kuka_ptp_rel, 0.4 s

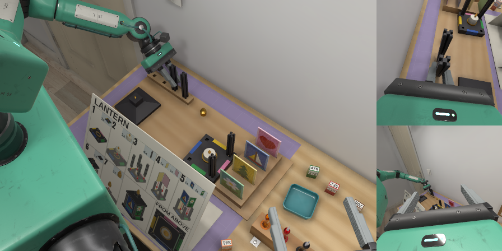R joints -4 44 43 133 -59 72 -30, 394 -328 472, 47 88 -7, 88 -47 1, 110. L joints 53 69 -83 98 -55 40 -80, 528 313 70, 17 -71 -68, -97 -23 0, 15. Torso joints 695. Camera 145 -396 1035, 28 47 -84, 82 -57 -5

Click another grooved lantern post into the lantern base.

L: PTP_REL {A1 0.58, A2 0.76, A3 0.22, A4 1.01, A5 -0.20, A6 0.38, A7 0.88}
L: GRIP(0.0)
